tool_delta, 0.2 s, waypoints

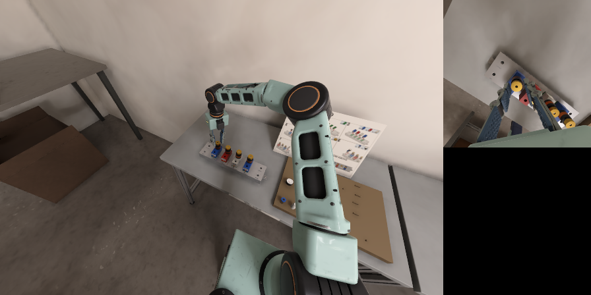R -21 596 544, 1 100 0, 91 0 41, 34. Base. Head 24 50. Camera 695, 0 77 64, 100 0 0

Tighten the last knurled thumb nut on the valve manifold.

R500499500500500479499 B500500500
